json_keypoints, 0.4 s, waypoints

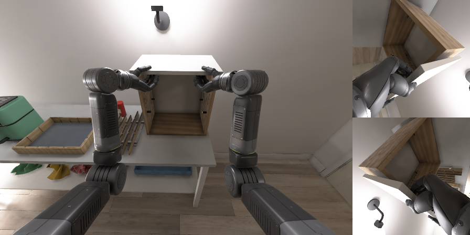R 621 -112 458, 83 45 32, 29 15 -95, 11, tips 15 36 123, 21 62 125, 5 62 125, -13 61 122, -28 59 109. L 626 110 459, 81 -50 32, -28 16 95, 11, tips 15 -35 123, 21 -61 125, 4 -62 125, -13 -61 122, -28 -57 110. Base. Head 0 38. Camera 83 0 640, 78 0 -62, 0 -100 0
{"right": {"points": [521.0, -165.3, 419.5, 616.6, -114.0, 473.1, 625.5, -109.2, 443.5], "thumb": [15.0, 35.7, 123.3], "index": [20.5, 61.5, 125.3], "middle": [4.9, 62.4, 124.8], "ring": [-12.6, 61.2, 121.6], "little": [-27.7, 59.0, 108.9]}, "left": {"points": [528.8, 169.7, 420.7, 621.2, 112.3, 473.8, 629.9, 107.3, 444.1], "thumb": [14.9, -34.8, 123.1], "index": [21.4, -60.6, 125.4], "middle": [3.9, -61.8, 124.9], "ring": [-13.0, -60.5, 121.9], "little": [-27.9, -56.9, 109.5]}, "base": [0.0, 0.0, 0.000], "head": [0.000, 0.664]}

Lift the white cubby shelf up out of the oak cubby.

{"right": {"points": [563.4, -165.9, 402.7, 659.5, -114.3, 453.5, 665.6, -110.9, 434.8], "thumb": [23.0, 83.8, 91.3], "index": [19.6, 29.5, 109.3], "middle": [5.3, 43.7, 115.1], "ring": [-11.5, 51.3, 117.8], "little": [-27.5, 58.3, 108.9]}, "left": {"points": [571.1, 167.3, 403.2, 664.2, 109.7, 453.4, 669.9, 106.2, 434.6], "thumb": [22.8, -81.9, 91.1], "index": [19.2, -27.7, 108.2], "middle": [4.7, -44.7, 116.8], "ring": [-11.8, -50.4, 118.1], "little": [-27.8, -56.9, 109.5]}, "base": [0.2, 0.0, 0.000]}
